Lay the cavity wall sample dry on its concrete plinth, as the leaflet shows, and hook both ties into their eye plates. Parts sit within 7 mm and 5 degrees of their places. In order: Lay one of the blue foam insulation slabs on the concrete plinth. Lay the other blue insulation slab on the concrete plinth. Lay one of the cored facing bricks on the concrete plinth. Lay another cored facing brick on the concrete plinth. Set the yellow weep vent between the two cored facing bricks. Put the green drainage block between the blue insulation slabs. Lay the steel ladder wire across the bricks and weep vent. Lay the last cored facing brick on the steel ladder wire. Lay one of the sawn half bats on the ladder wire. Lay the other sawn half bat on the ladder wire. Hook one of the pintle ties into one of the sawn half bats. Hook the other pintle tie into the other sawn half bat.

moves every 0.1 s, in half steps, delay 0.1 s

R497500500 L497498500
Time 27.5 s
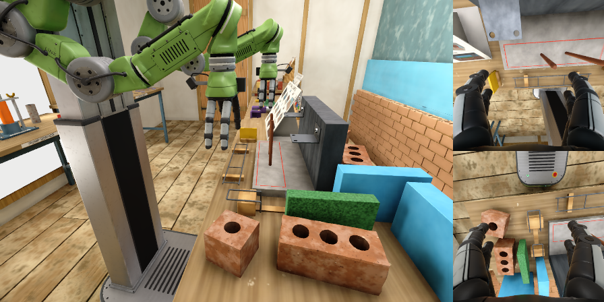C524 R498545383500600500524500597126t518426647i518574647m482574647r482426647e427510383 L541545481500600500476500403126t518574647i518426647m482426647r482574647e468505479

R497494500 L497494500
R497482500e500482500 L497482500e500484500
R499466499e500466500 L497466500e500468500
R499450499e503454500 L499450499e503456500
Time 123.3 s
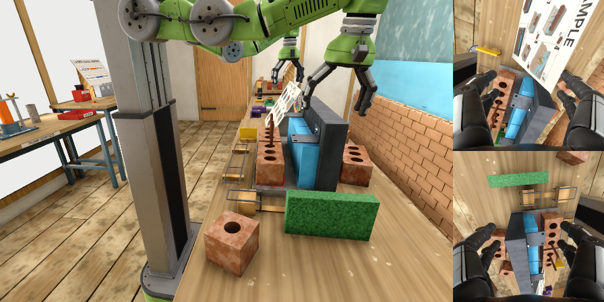C524 R564529379492599515403489520106t518439646i518561647m482561647r482439647e495483393 L572530527500600500599500514106t518561646i518439647m482439647r482561647e503495505

R471492404496490496500
R453496406494492495500
R436500412491496495500
R425504419487500494500
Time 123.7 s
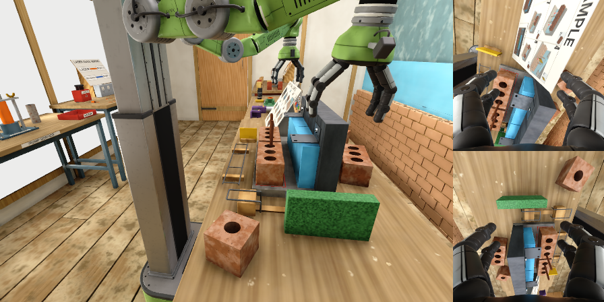C524 R558528359494599512401492513106t518439646i518561647m482561647r482439647e495480386 L572530527500600500599500514106t518561646i518439647m482439647r482561647e503495505

R426508433486502495500
R431510448486502495500
R442508460488502495500
R455506472491502498500
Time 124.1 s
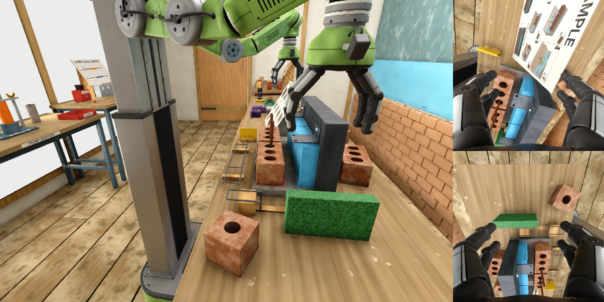C524 R543529345499600503401499515106t518439646i518561647m482561647r482439647e484483387 L572530527500600500599500514106t518561646i518439647m482439647r482561647e503495505

R475504486494502500500
R491502495
hold
R499500501500500500500
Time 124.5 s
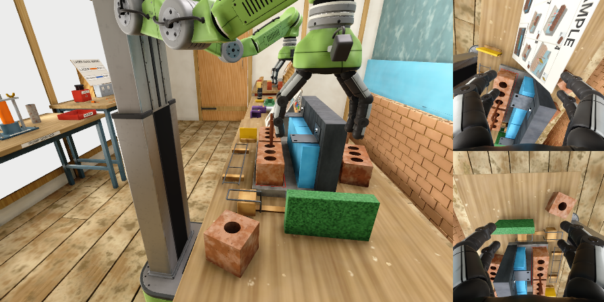C524 R539530342500600500401500516106t518439646i518561647m482561647r482439647e480484389 L572530527500600500599500514106t518561646i518439647m482439647r482561647e503495505

hold
hold
R497498500
B496507500
B490518501
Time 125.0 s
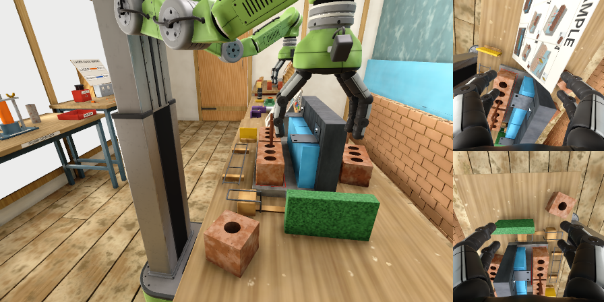C524 R539530342500600500401500516106t518439646i518561647m482561647r482439647e480484389 L572530527500600500599500514106t518561646i518439647m482439647r482561647e503495505

B484531502
B478542503
B473550503
B471554503
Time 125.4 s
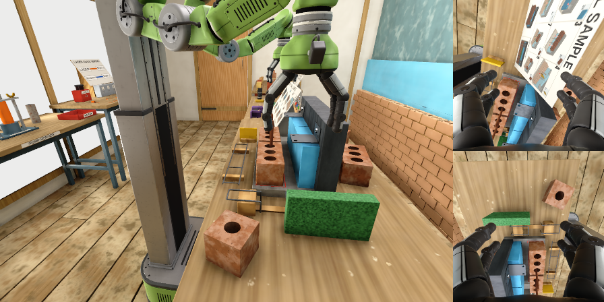C524 R535530357500600501401500515106t518439646i518561647m482561647r482439647e476484402 L567529542500600501599500515106t518561646i518439647m482439647r482561647e499495518

B471555503
B473552503
B476545502
B481535502
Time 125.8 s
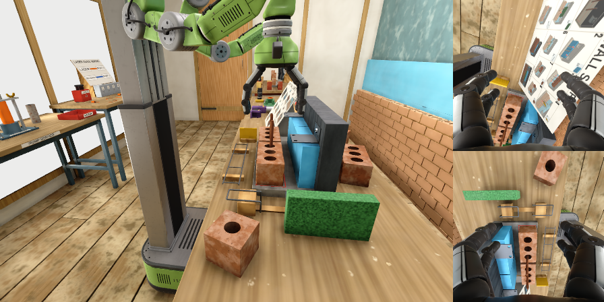C524 R527529384500600500401500514106t518439646i518561647m482561647r482439647e469484426 L557530569500600500599500516106t518561646i518439647m482439647r482561647e490495543

B487523501
B494511501
hold
hold
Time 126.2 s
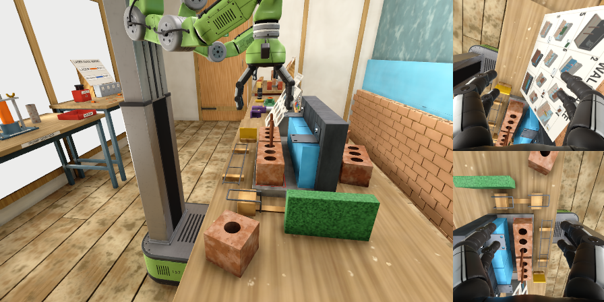C524 R524529393500600500401500514106t518439646i518561647m482561647r482439647e465484437 L554530579500600500599500516106t518561646i518439647m482439647r482561647e486495554

hold
hold
hold
hold
